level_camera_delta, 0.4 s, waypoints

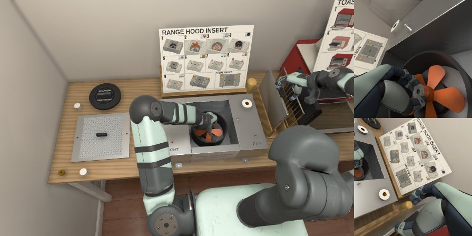R 426 657 479, -1 100 1, -51 -1 86, 48, tips 12 9 105, 20 69 106, 5 70 105, -8 34 55. L 164 902 453, -1 100 -1, -65 -1 -76, 21, tips 14 -23 104, 20 -58 105, 5 -55 105, -8 -34 51. Base. Camera 975, 1 87 49, 100 -1 0

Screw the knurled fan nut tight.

R499500500500500500501t500500500i500500500m500500500r500500500 L499500501500601499484t500486496i499508498m500508497r500499497 B500500500
